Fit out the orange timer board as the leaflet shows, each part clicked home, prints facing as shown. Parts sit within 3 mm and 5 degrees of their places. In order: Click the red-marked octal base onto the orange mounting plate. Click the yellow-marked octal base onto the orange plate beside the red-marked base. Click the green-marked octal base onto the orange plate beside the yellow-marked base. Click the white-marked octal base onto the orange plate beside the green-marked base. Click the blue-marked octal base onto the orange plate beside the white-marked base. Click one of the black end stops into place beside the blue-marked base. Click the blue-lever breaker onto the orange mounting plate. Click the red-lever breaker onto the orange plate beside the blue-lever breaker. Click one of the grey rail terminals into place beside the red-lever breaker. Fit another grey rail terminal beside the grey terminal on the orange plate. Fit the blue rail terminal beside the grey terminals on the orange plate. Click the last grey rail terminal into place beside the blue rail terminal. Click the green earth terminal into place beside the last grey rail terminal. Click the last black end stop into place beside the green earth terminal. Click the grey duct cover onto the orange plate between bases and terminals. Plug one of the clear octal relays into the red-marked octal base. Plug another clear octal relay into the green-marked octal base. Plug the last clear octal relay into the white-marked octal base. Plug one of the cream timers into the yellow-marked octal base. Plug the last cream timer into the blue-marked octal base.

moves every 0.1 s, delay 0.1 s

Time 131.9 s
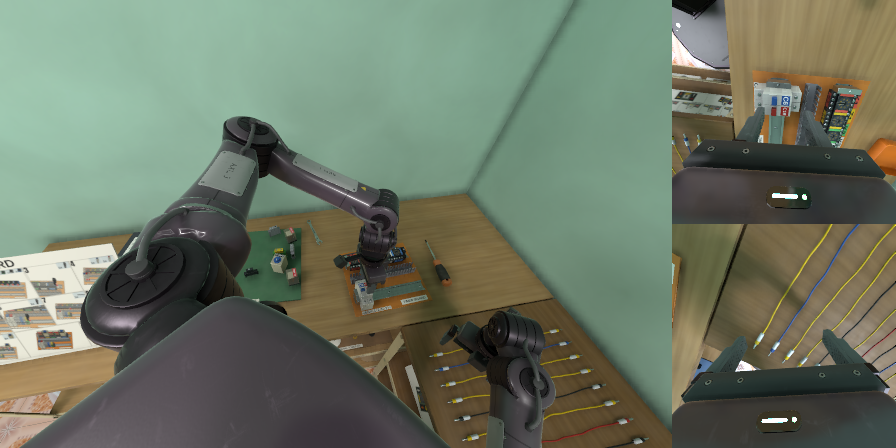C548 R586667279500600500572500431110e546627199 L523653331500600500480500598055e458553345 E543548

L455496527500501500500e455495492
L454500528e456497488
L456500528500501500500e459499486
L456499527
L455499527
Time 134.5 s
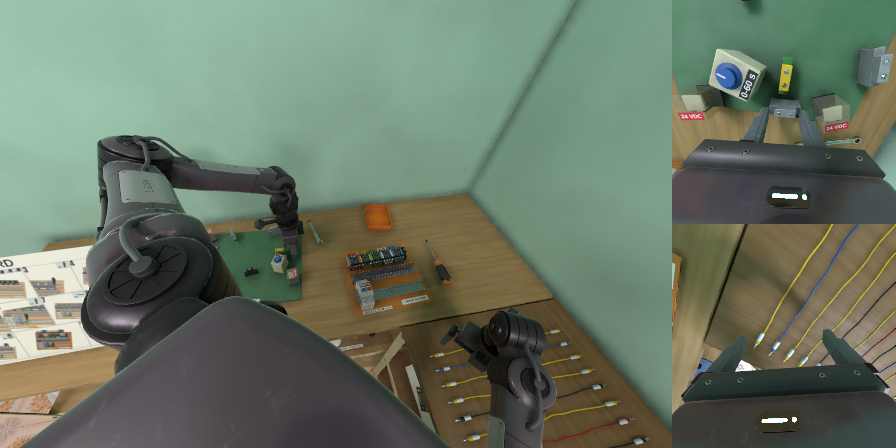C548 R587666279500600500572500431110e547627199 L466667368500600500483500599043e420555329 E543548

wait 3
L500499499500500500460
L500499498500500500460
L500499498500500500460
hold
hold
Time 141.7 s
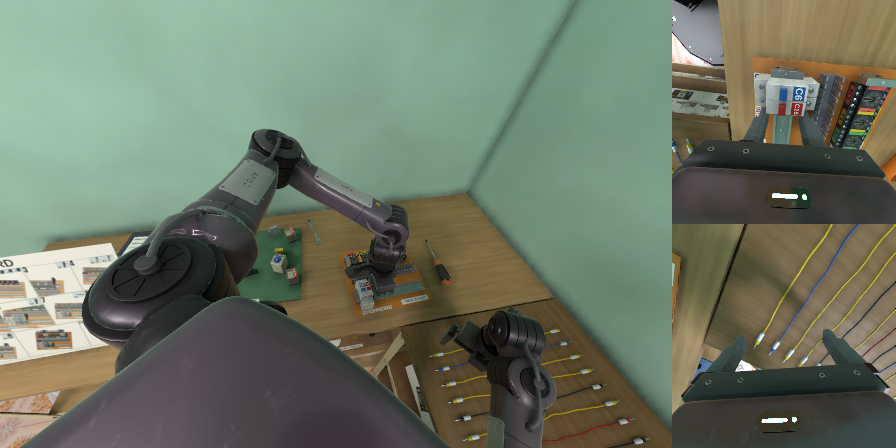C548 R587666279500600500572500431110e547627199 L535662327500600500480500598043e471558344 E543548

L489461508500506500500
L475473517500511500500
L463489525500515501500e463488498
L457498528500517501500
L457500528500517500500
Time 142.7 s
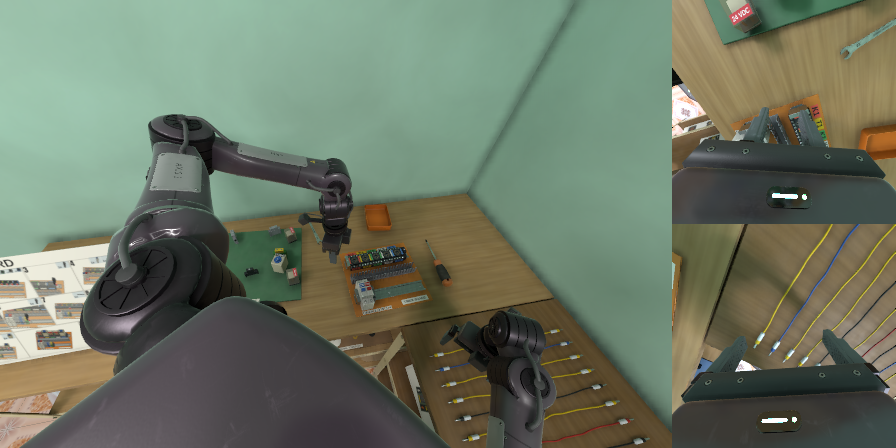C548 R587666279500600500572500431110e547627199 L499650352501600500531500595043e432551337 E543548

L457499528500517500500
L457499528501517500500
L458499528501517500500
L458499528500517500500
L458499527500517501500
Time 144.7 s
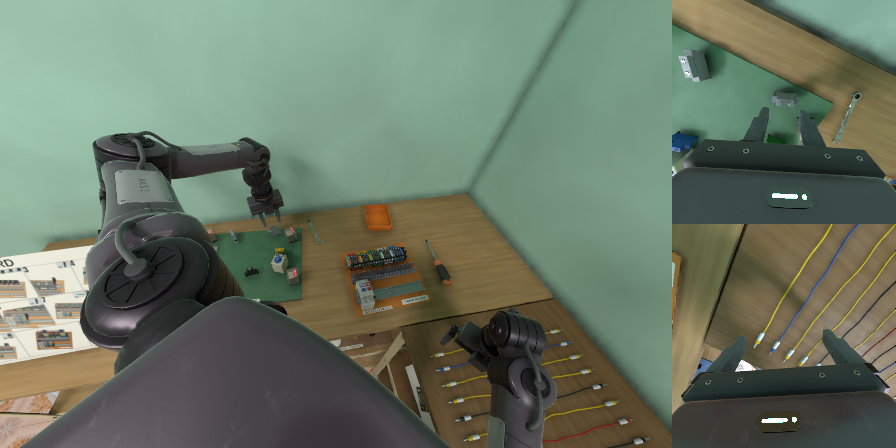C548 R587666279500600500572500431110e547627199 L445660391500600500590500543043e421555330 E543548

L500522499
L500516498
L500508498
L500502499
L500500499
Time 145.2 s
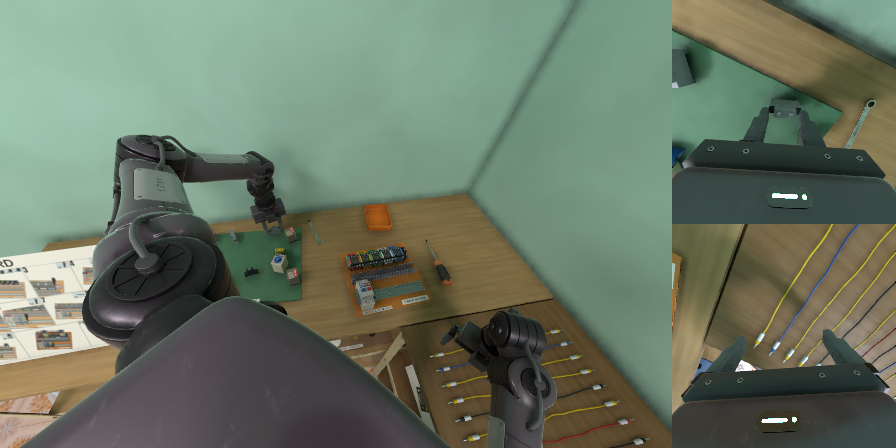C548 R587666279500600500572500431110e547627199 L445668391500600500590500543043e424556332 E543548

hold
hold
hold
L500489498
L500478498
L500474499
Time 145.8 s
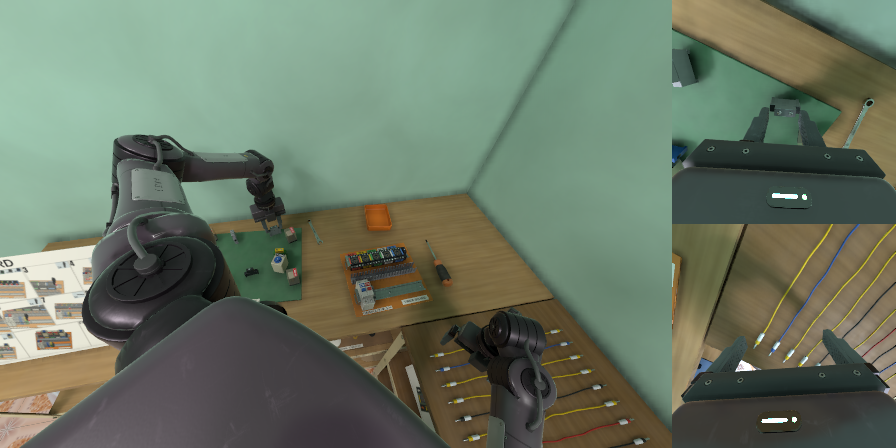C548 R587666278500600500572500431110e547627199 L445663391500600500590500543043e422555330 E543548

L500476498
L501483498
L500490499
L500495499
hold
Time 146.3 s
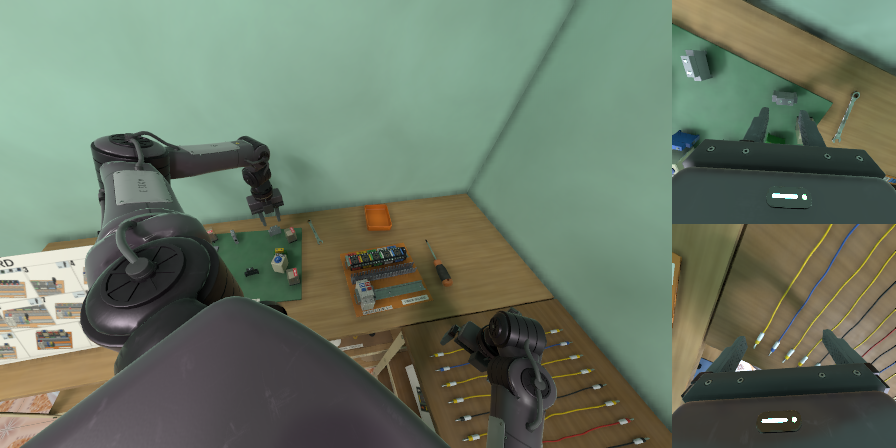C548 R587666279500600500572500431110e547627199 L444656391500600500590500543043e419554329 E543548

hold
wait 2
L501508499
L501518499
L500523498500501500500
L500522498
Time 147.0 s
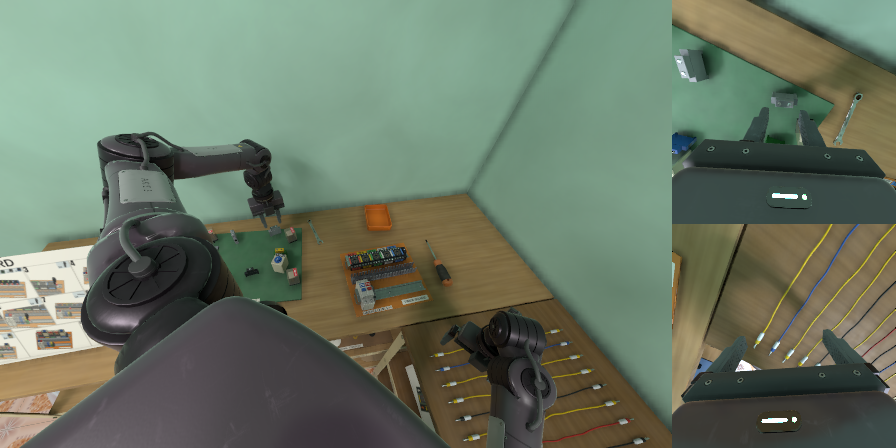C548 R587666279500600500572500431110e547627199 L445663391500600500590500543043e422555330 E543548

L500515498
L500508499
hold
L500500498
hold
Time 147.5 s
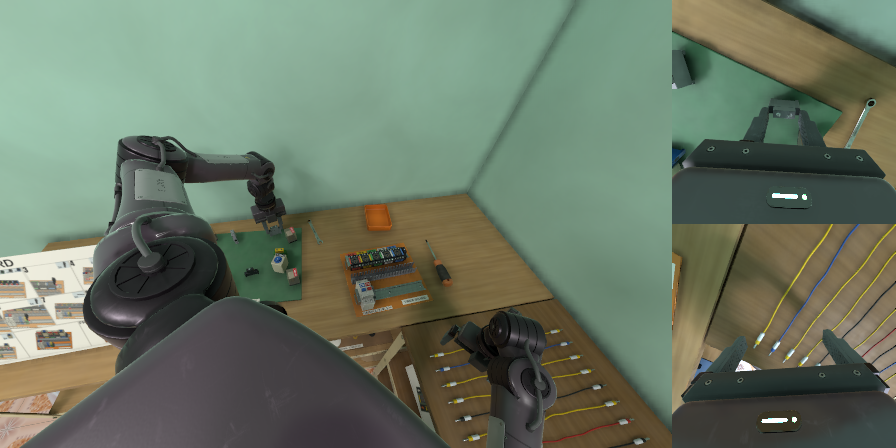C548 R587666279500600500572500431110e547627199 L445668391500600500591500543043e424557332 E543548

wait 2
L500499499500500500460
L500499499500500500460
L500499499500500500460
hold
L500499498500500500465
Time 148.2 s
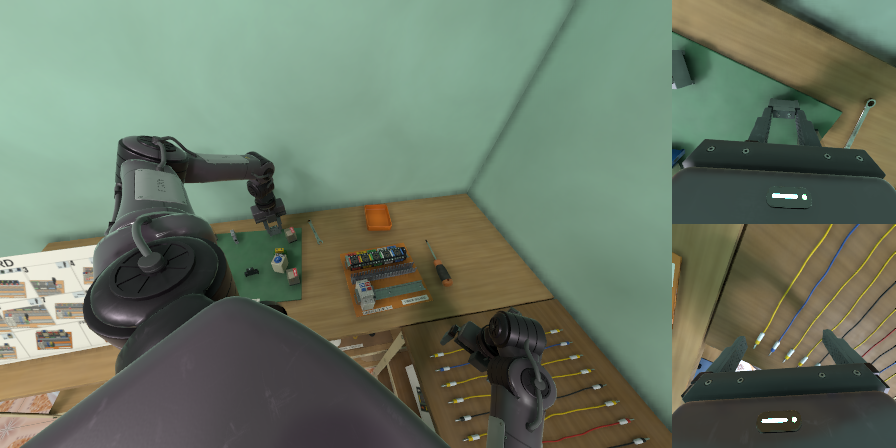C548 R587666279500600500572500431110e547627199 L445668391500600500590500543029e424557332 E543548

hold
hold
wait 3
L500486499
L500471498
L501457497
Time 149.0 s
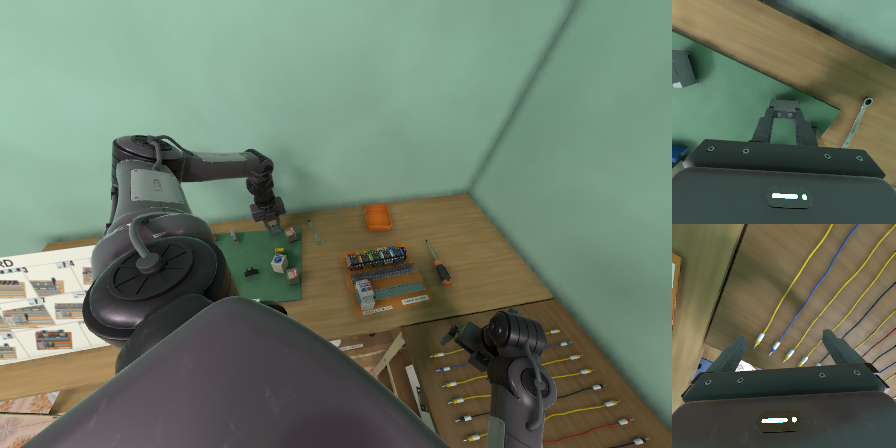C548 R587666278500600500572500431110e547627199 L445660391500600500590500543029e421555330 E543548

L505451495500498500500
L520461485500491500500
L536477475499485500500
L544490471499482500500
L547497469500481500500
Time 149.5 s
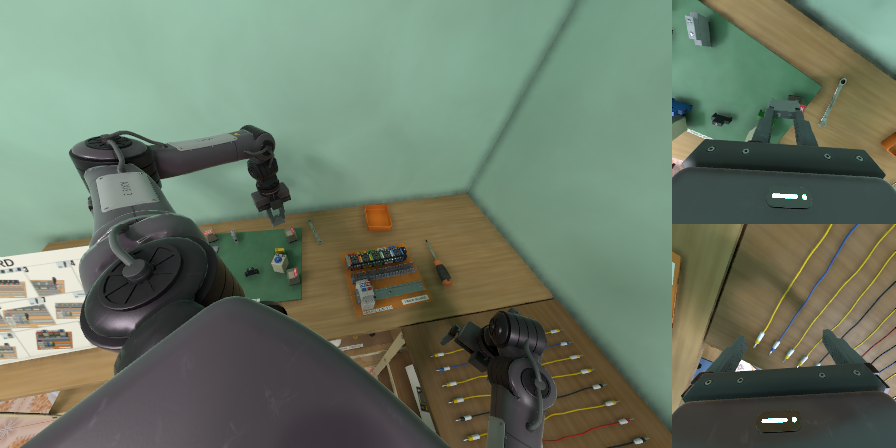C548 R587666279500600500572500431110e547627199 L460646380500600500578500562029e416553326 E543548

L546499468500482500500
L546499468500482500500
Re501500502 L546499468499481500500e517497513
L546499468500481500500e520496515
L547498469500482500500e523496516
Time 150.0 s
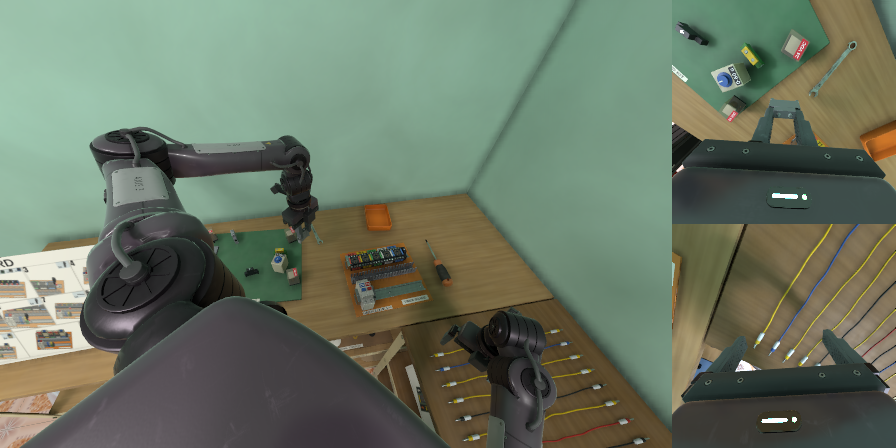C548 R587666279500600500572500431110e547627199 L483645365500600501555500584029e423552331 E543548

L546500468499482499500
L546499468500481499500
L546499468500481500500
L546499468500482500500
L546499468500481500500e542500516
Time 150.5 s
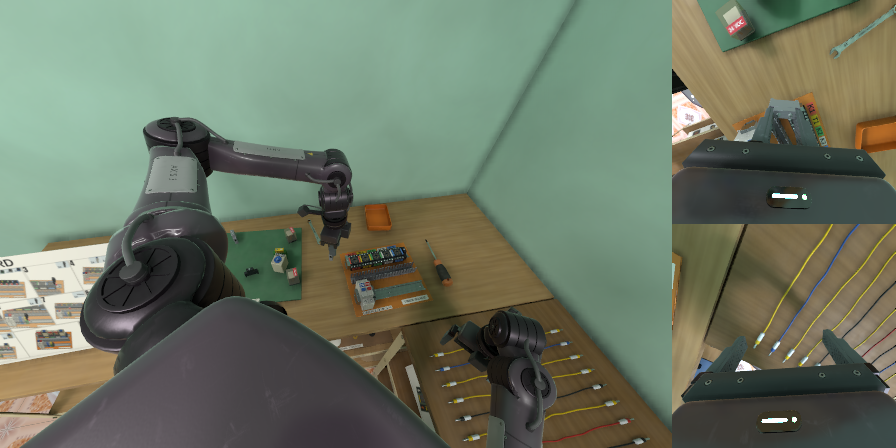C548 R587666279500600500572500431110e547627199 L511646346500600500520500598029e440552340 E543548

L546499468500481500500e546499514
L546499468500482500500e547502509
Re501499503 L546499468500481499500e550499507
L544502470500482499500e549496504
L533518477500486500500e544506500
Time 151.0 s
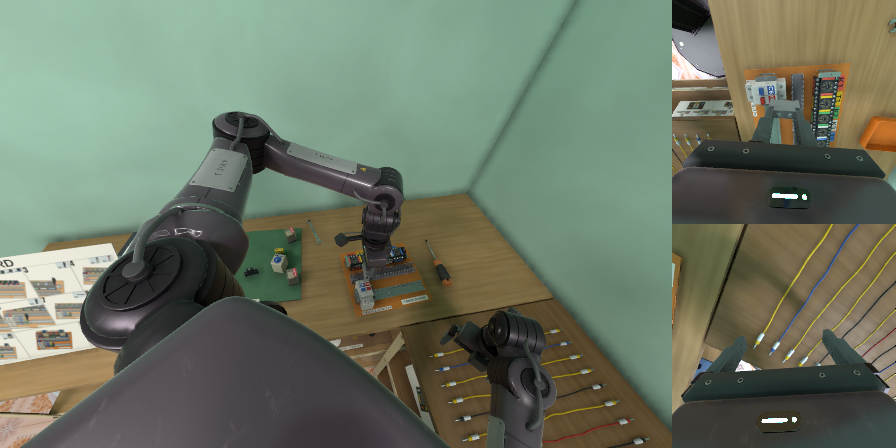C548 R587666279500600500572500431110e547627199 L535647330500600500486500599029e466551345 E543548

L521535485500491500500e532517498
L509537493500496499500
L501531497
L499520499e503516498
L499511499
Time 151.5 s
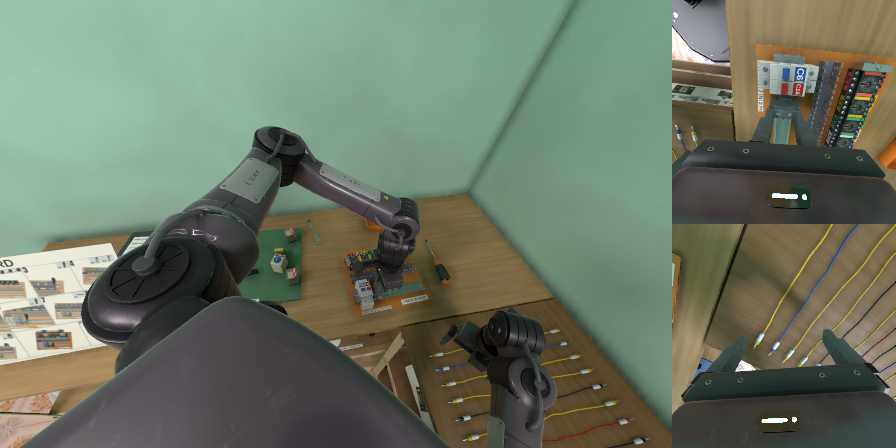C548 R587666279500600500572500431110e546627199 L539663327500600500480500598029e475560344 E543548

L500504500
hold
hold
hold
L499499499
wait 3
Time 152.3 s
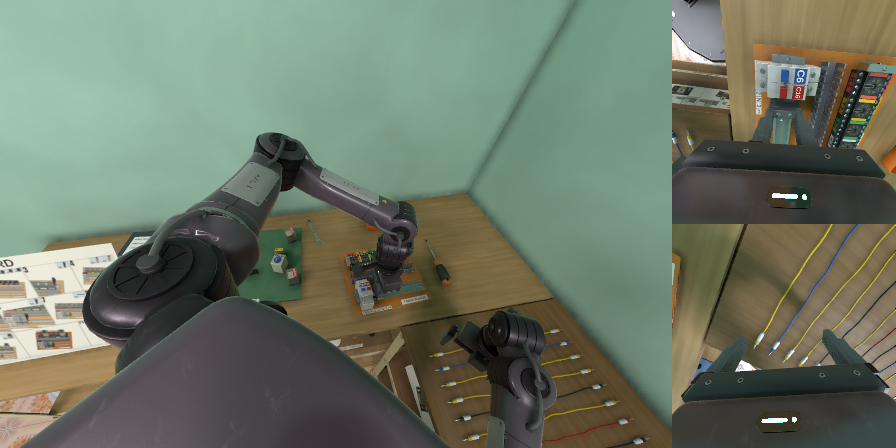C548 R587666279500600500572500431110e547627199 L538664327500600500480500598029e475561344 E543548

L498501498
L495503498
L496504498
L499504499
L500504499
L500505499
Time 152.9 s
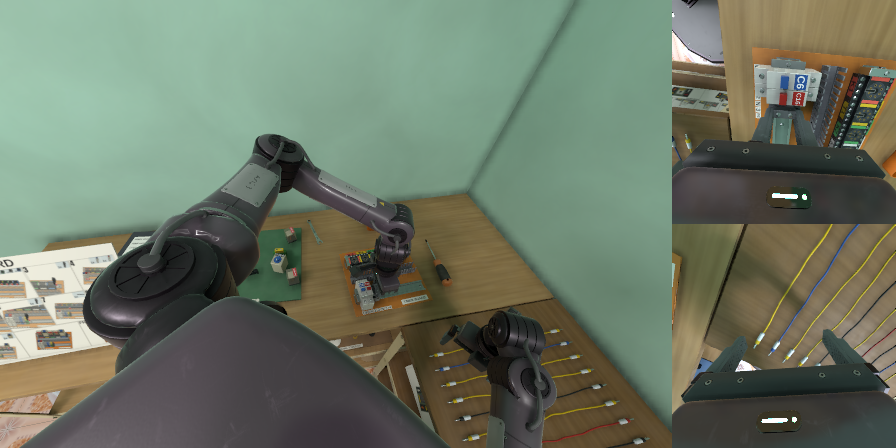C548 R587666279500600500572500431110e547627199 L537666327500600500480500598029e474563344 E543548

L500506499
L500507499
L500511499
L500515499
L500516499
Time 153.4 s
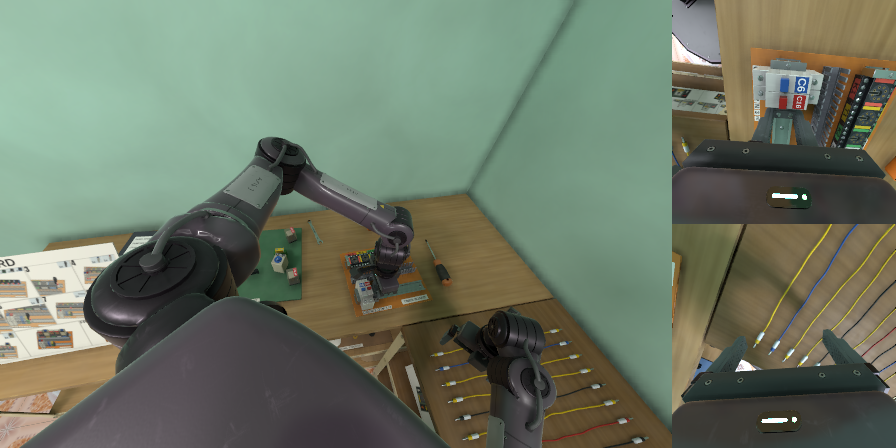C548 R587666279500600500572500431110e548627200 L538668328500600500481500598029e476564345 E543548

hold
L499516499
L499514499
L499506499
L499498499
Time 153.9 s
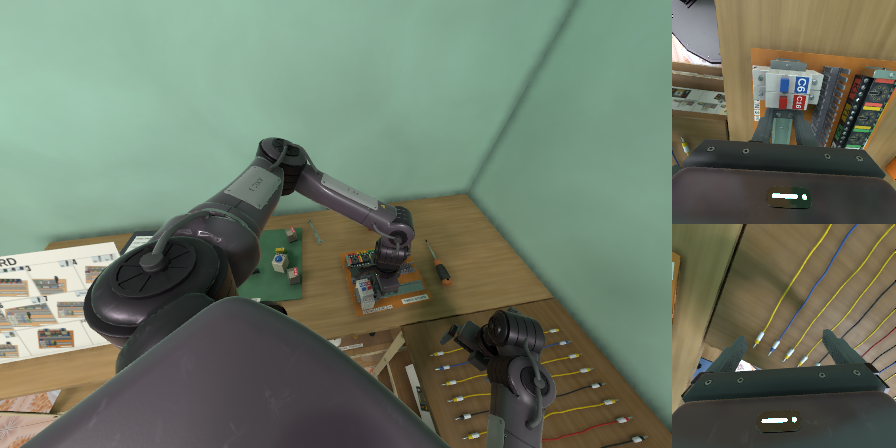C548 R587666280500600500572500431110e548627201 L538668328500600500481500598029e476564345 E543548

L500496499
L500496499
hold
hold
L500496499500500500514
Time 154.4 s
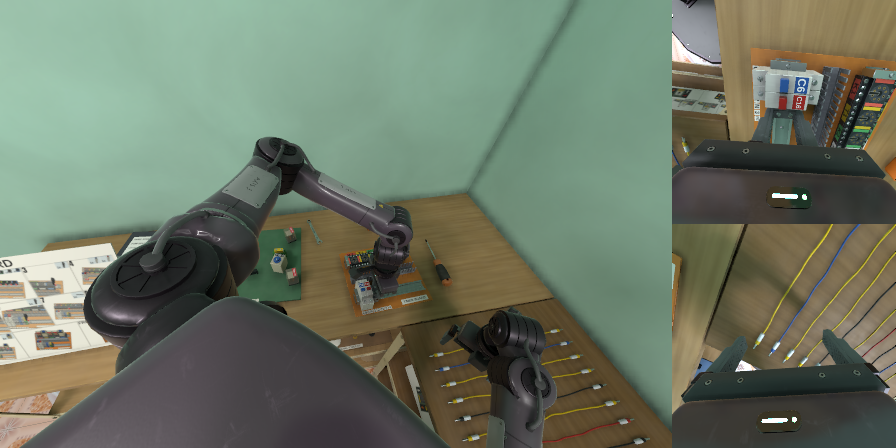C548 R587666279500600500572500431110e546627199 L537668327500600500480500598029e474564343 E543548

hold
hold
hold
hold
hold
L500499499
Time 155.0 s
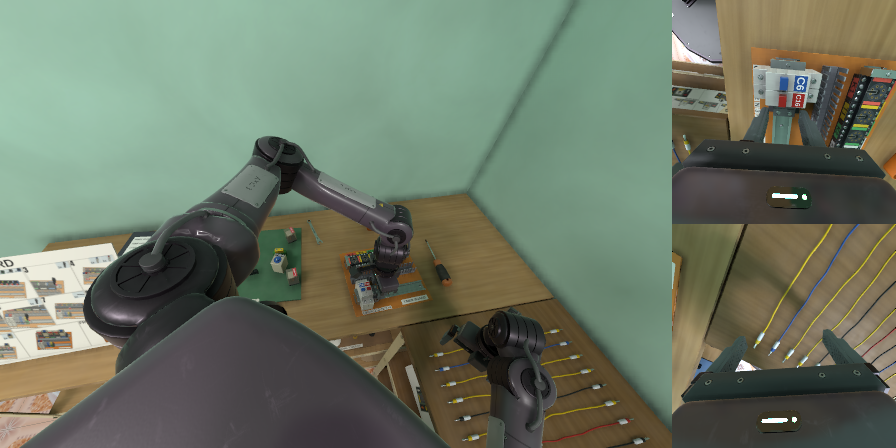C548 R587666279500600500572500431110e547627199 L537667327500600500480500598043e474563344 E543548

L501488499
L500475499
L490467500500504500500e487482503
L477466502500509500500e475479503
L461478503500514500500e461484501
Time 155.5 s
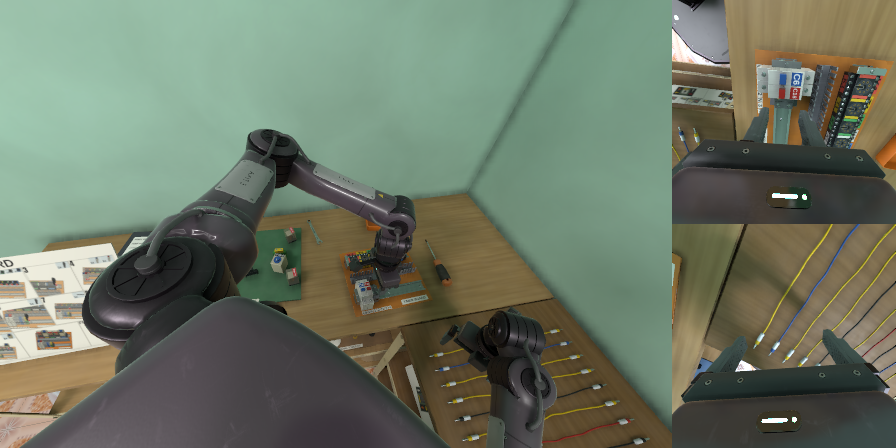C548 R586666279500600500572500431110e546627199 L534656328500600500485500599043e466556345 E543548

L450492504500517500500
L446499504500518501500
L446500504500518501500
L446500504500518500500
L447500503500518500500
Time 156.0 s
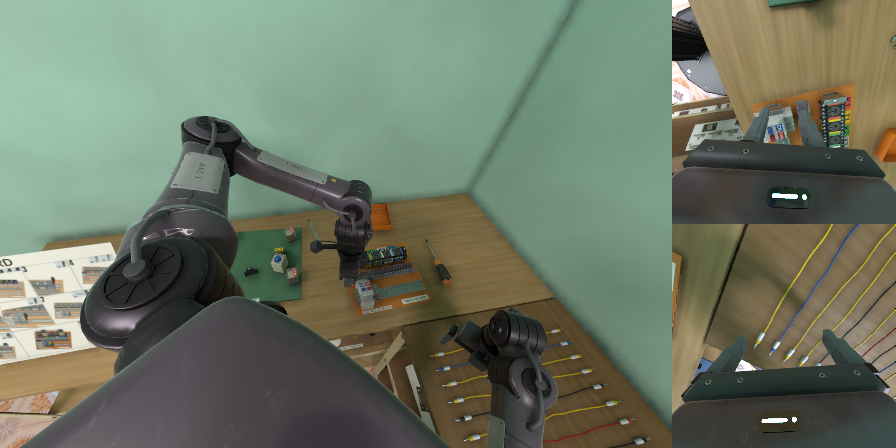C548 R587666279500600500572500431110e547627199 L504652331500600500520500598043e437553339 E543548

L447500503500518500500
L447499504500518501500
L446499504500518501500
L446500504500518500500
L446500503501518500500
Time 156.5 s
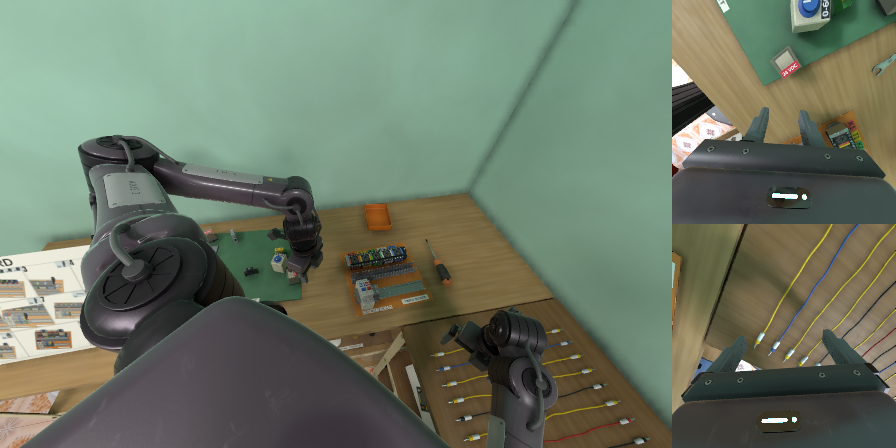C548 R587666279500600500572500431110e547627199 L475652334500600499552500585043e409554319 E543548

L447499503501518500500
L447499504500518501500e473500454
L447499504500518501500
L447500504500519500500
L446500504500519500500
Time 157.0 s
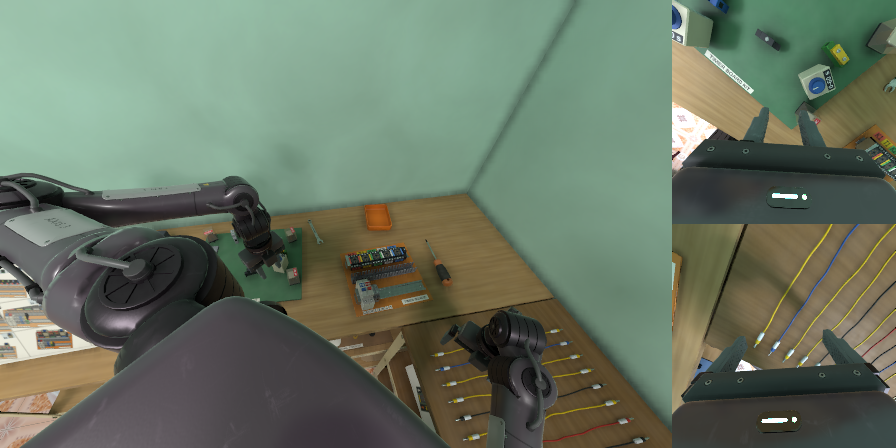C548 R587666279500600500572500431110e547627200 L449652337500600500575500566043e395553294 E543548

L446499504500518500500e491494468
L447499504501518500500e494494472
L447499504501518500500e497492480
L448499504500518501500e498490487
L457500503500515501500e499494492
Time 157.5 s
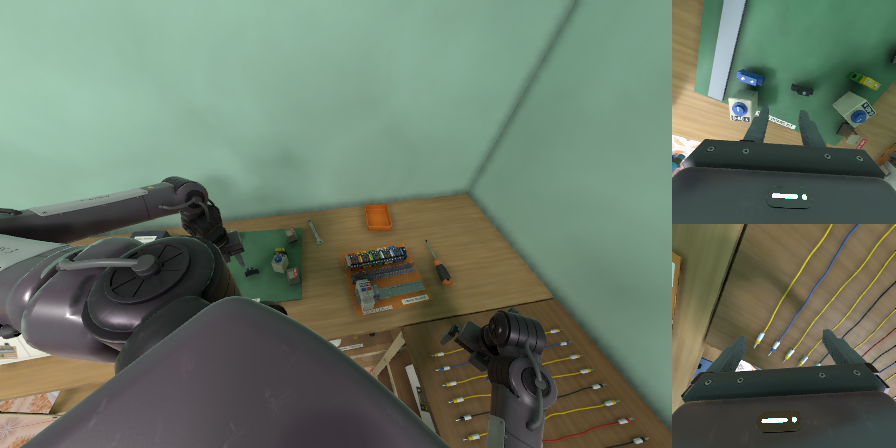C548 R587666279500600500572500431110e548627200 L416652341500600500594500533043e392549280 E543548

L468502502501511500500e500494496
L480503500500507500500e500496500
L490503500500504501500e500500502
L497503499e500501502
L500501499500501500500
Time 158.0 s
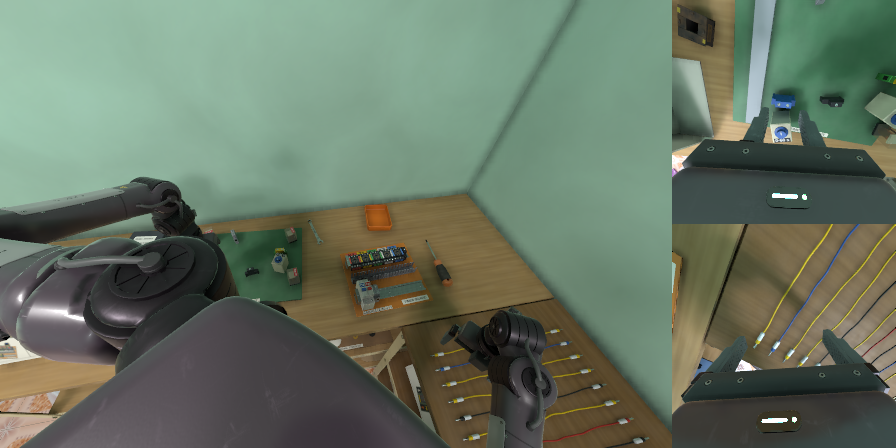C548 R588666279500600500572500431110e548627200 L406654342500600500598500521043e392547279 E543548

L500499499
hold
hold
hold
L500510499
L501521499
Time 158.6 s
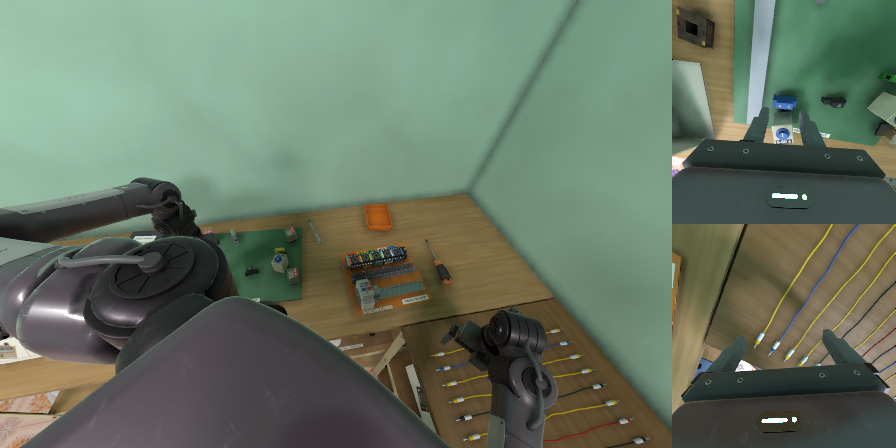C548 R588666279500600500572500431110e548627200 L406655342500600500598500521043e392548280 E543548

L500525499
L500524499
L500518499e500509507
L501510498501501500500
L500503498
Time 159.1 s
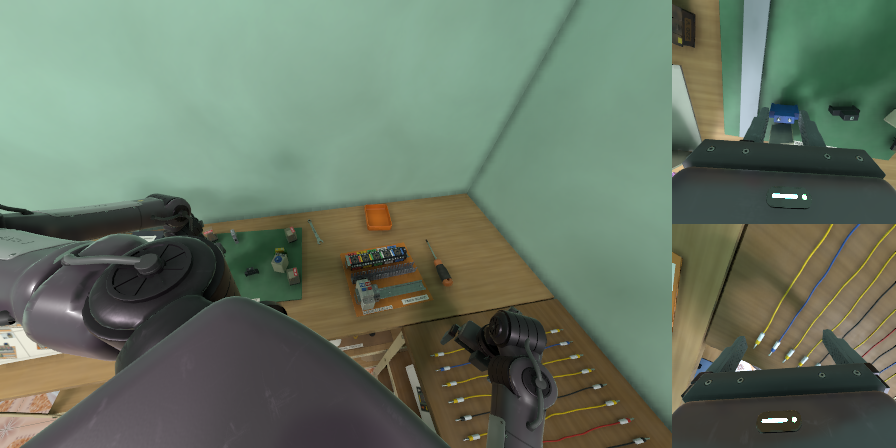C548 R588666279500600500572500431110e548627199 L406668342500600500598500520043e392552285 E543548

L500500498
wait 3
L500499499500500500460
L500499499500500500460
L500499499500500500460
hold
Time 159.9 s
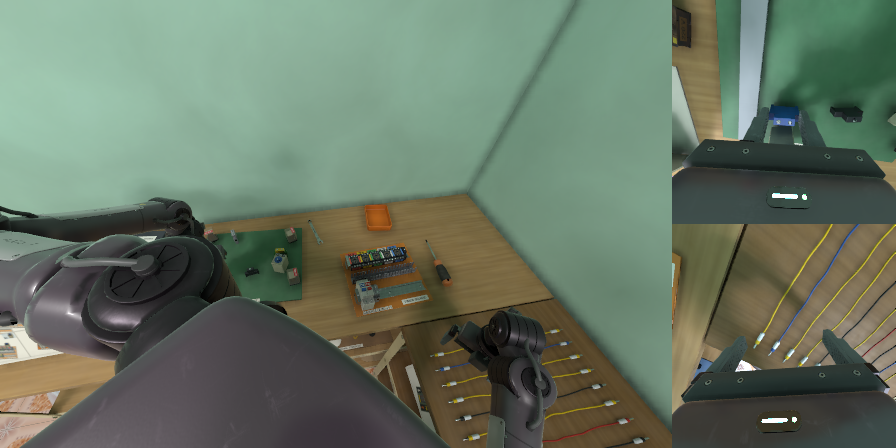C548 R588666279500600500572500431110e548627200 L406668342500600500598500520043e392552285 E543548

L500499499500500500461
hold
hold
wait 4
L500486498
L500471498
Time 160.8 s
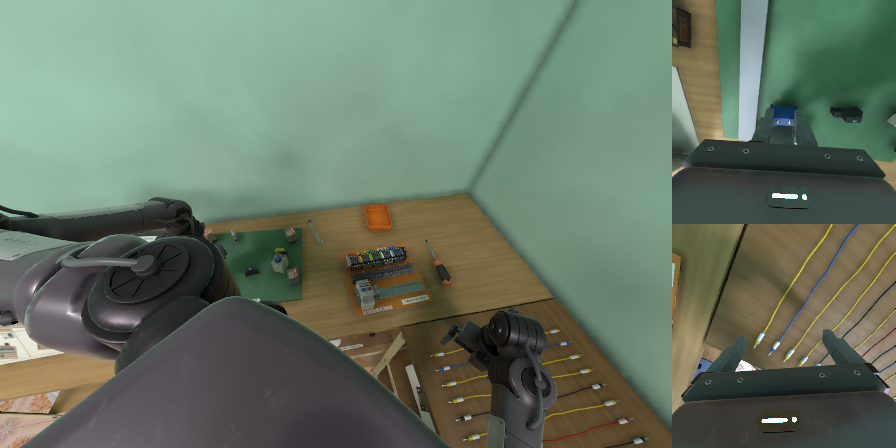C548 R588666279500600500572500431110e548627200 L406667342500600500598500520029e392551284 E543548

L501458498e498489484
L505451498500501500500e498487482
L521459497500507500500e500490492
L539474495500513500500e501495502
L551488495500517500500e502500513
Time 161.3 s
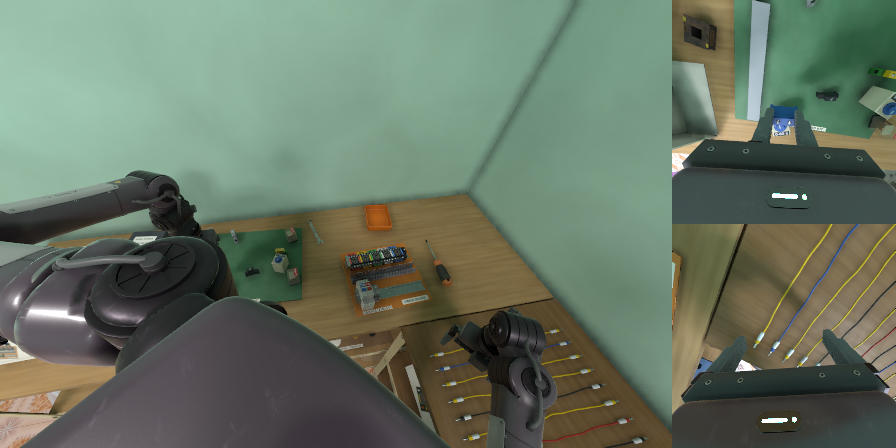C548 R588666279500600500572500431110e548627200 L413646341500600501599500513029e392545278 E543548

L555496495499518500500e502504521
L555499494499518500500
L555499494500518499500
L555499493500518499500
L556499493500518500500
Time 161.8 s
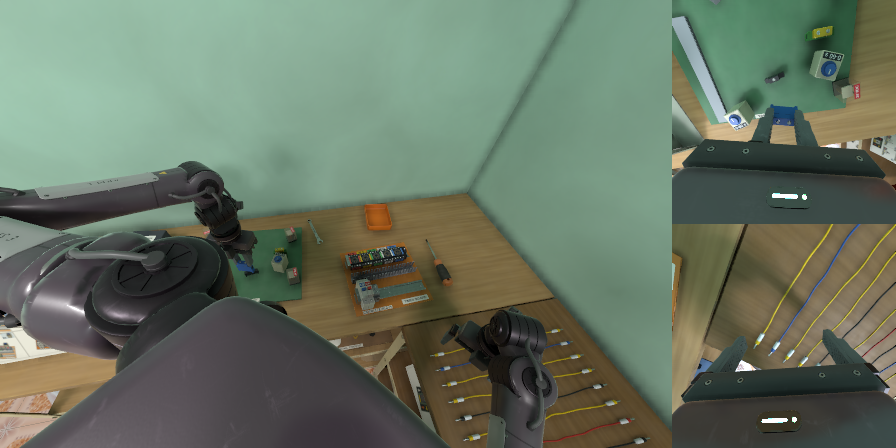C548 R587666279500600500572500431110e547627200 L445644338500600500597500475029e395546293 E543548

L556499494500518500500
L556499494500518499500
L555499494500518499500
L555499494500519500500
L555499494500518500500
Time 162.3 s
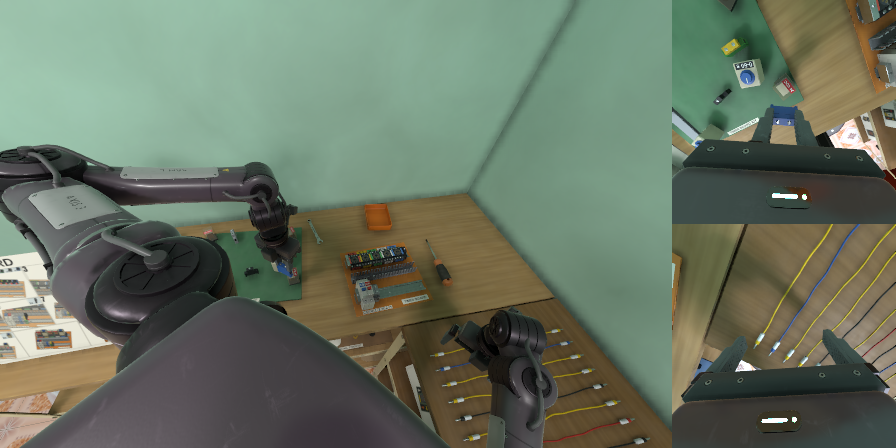C548 R587666279500600500572500431110e547627199 L476644335500600500582500443029e409552319 E543548

L555500494500518500500
L555499494500518500500e550507541
L555499494501518499500e555503535
L556498494501518499500e558500530
L555499492500518500500e561496525
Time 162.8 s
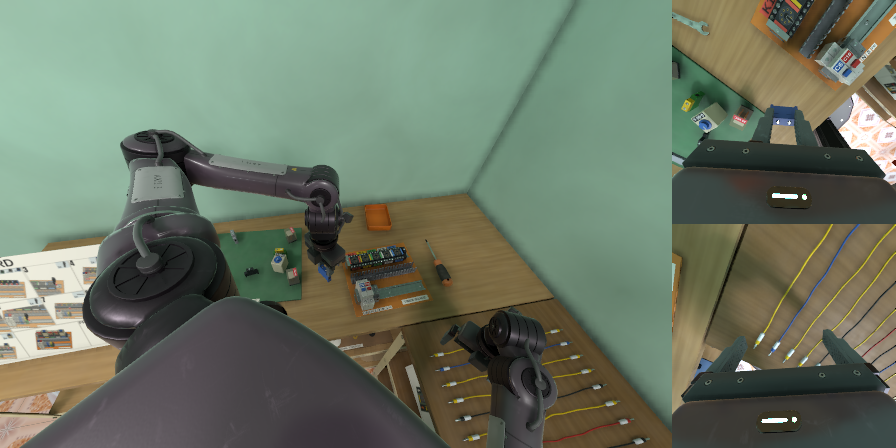C548 R587666279500600500572500431110e547627199 L503644332500600500561500421029e436555339 E543548

L555499493500518499500e562487520
L555499494500518499500e562484512
L555500495500518500500e559491508
L552504494500517500500
L538521495500513499500
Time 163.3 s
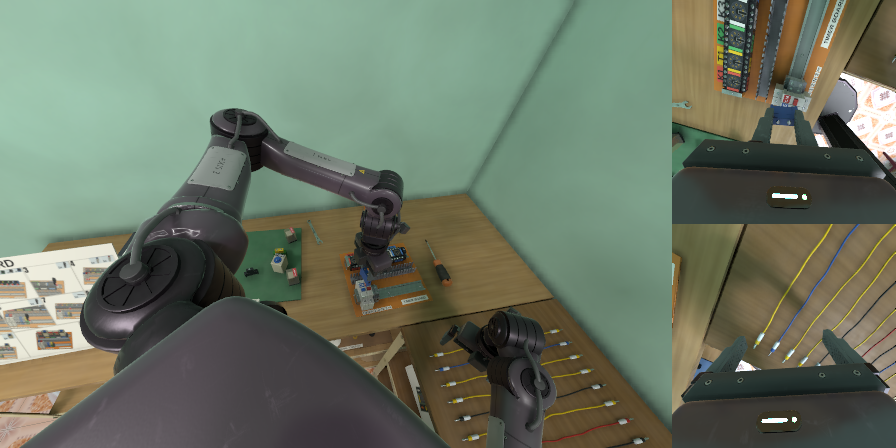C548 R587666279500600500572500431110e547627199 L533645329499600500531500405029e469551345 E543548

L523537497501509499500
L508540498
L501533499
L499521499
L498511499
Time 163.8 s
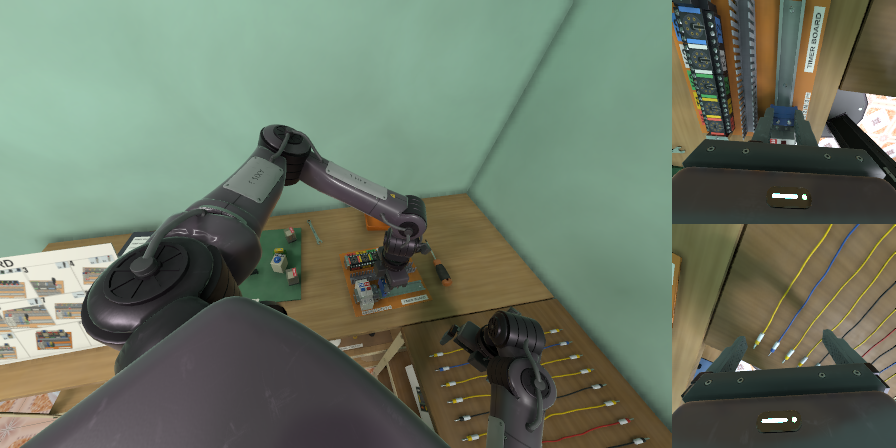C548 R587666279500600500572500431110e546627199 L542662328500600500520500402029e478560343 E543548

L499504499
L499501499500500500500
hold
hold
hold
L497500499
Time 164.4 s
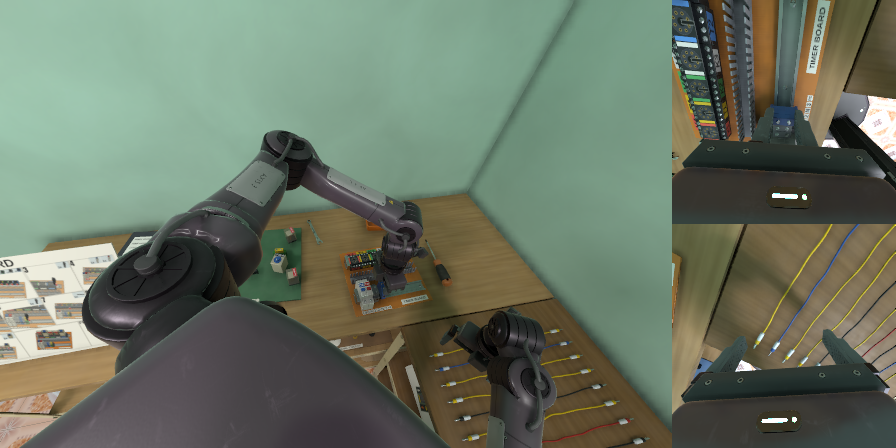C548 R587666279500600500572500431110e546627199 L541665328500600500520500402029e478560343 E543548

L495502498
L495503498
L498504499
L500505499
L500505498
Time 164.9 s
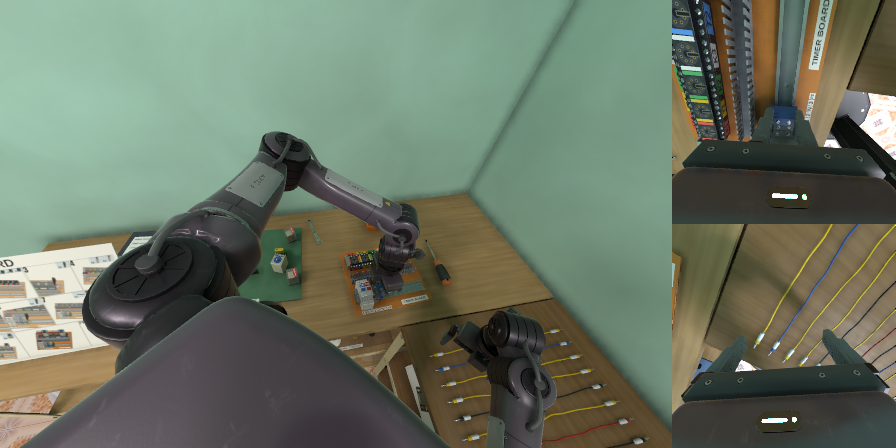C548 R587666279500600500572500431110e546627199 L540667328500600500520500402029e478561343 E543548

L500506498
L500507499
L500511499
L500515499
L500516499
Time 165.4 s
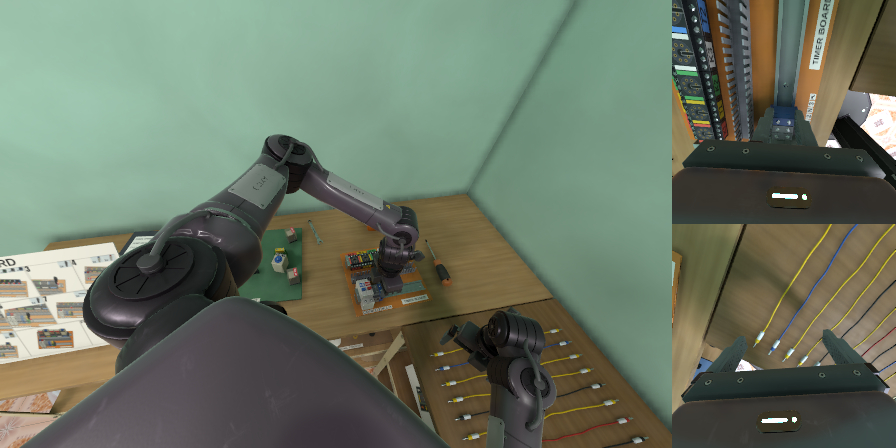C548 R587666280500600500572500431110e548627201 L541668329500600501520501402029e480563344 E543548

hold
hold
L500514499
L500506499
L500498499
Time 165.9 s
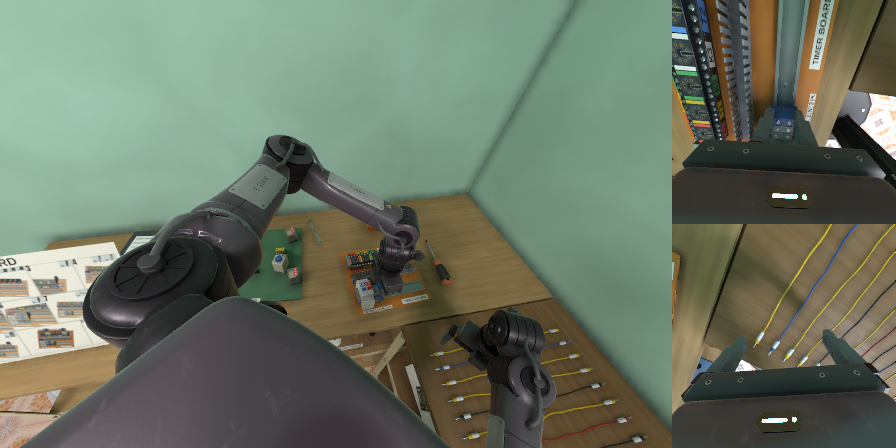C548 R587666280500600500572500431110e548627201 L541668329500600500520500402029e479562344 E543548

L500496499
hold
hold
hold
L501496499500500500514
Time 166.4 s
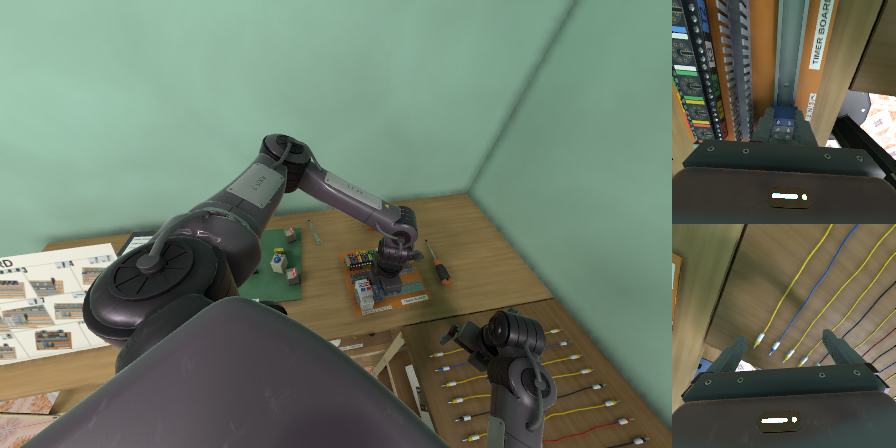C548 R587666279500600500572500431110e546627199 L540668328500600500520500402029e477562343 E543548

hold
hold
hold
L499498499
L500488499
L500475500
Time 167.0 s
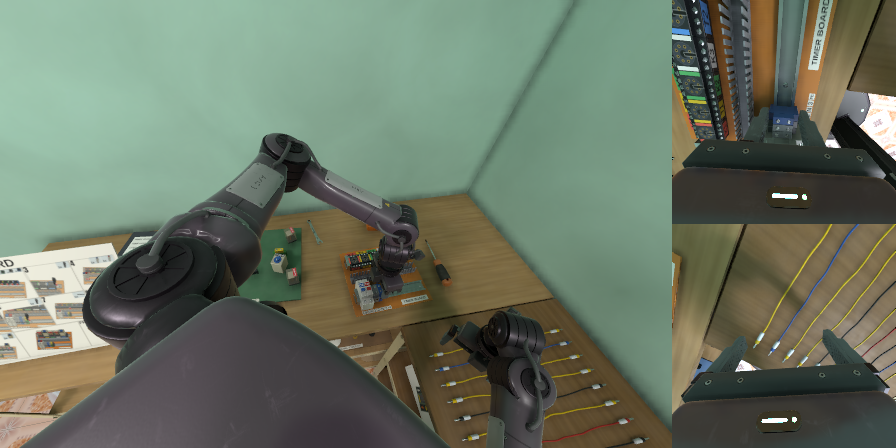C548 R587666279500600500572500431110e546627199 L540666328500600500520500402043e477561344 E543548

L490467504
L478466510500498500500
L463479515500497500500
L453493519500497500500
L449500521500497501500
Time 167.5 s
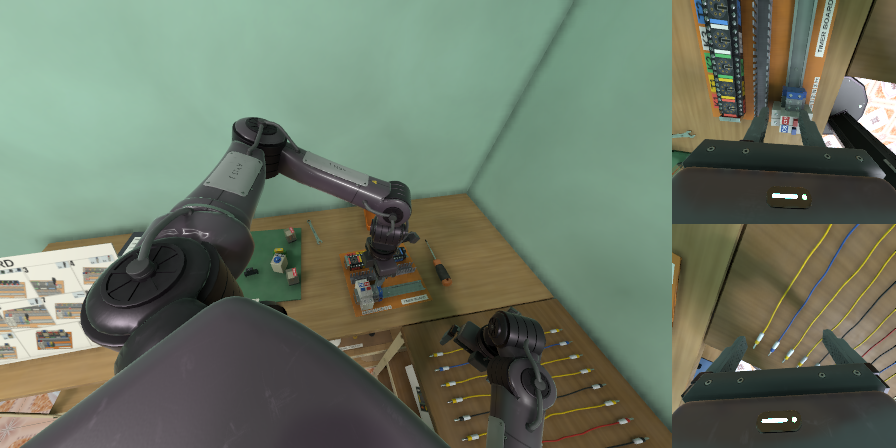C548 R587666279500600500572500431110e546627199 L528652334500600500523500403043e458554345 E543548

L449500521500497501500
L450499519500497500500
L450499519500497500500
L450500519500497500500
L449500520500497500500
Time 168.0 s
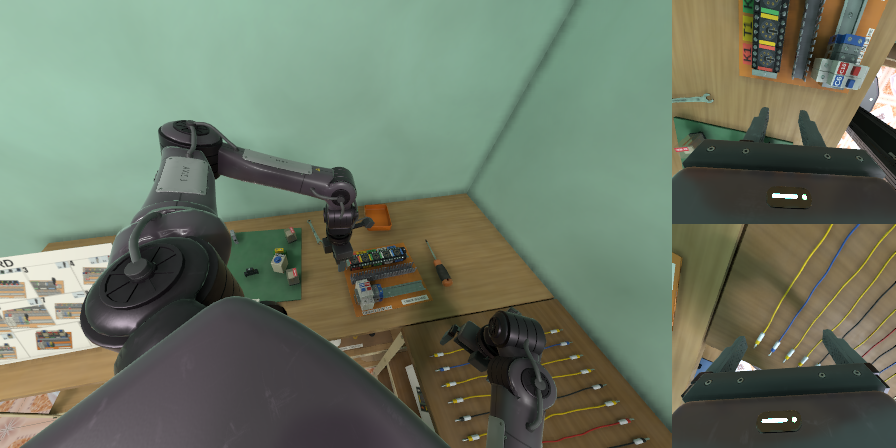C548 R587666279500600500572500431110e547627199 L498652347501600500529500404043e431554337 E543548

L449499520500497501500
L449499520500497501500
L450499520500497500500
L450499520501497500500
L450499520501497501500
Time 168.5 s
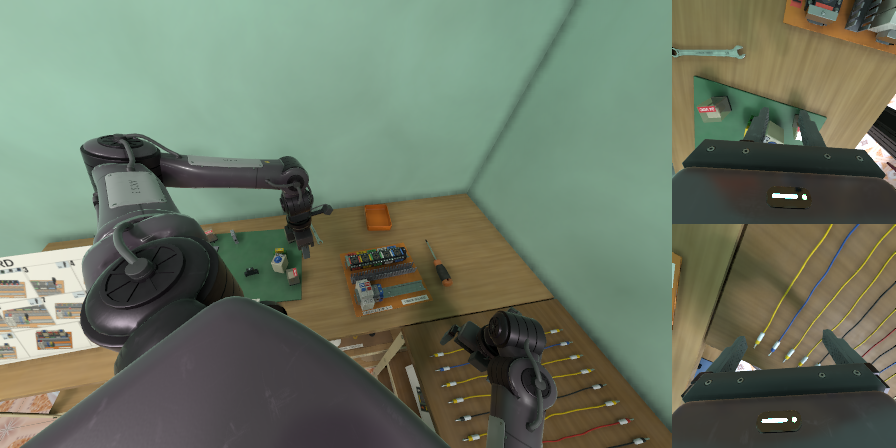C548 R587666279500600500572500431110e547627199 L471652359501600500534500406043e413554323 E543548

L450499520500496501500
L450499520500496500500e486503483
Re501503502 L450499520500497500500e488504485
L450499519500497500500e493503489
L450499520501497500500
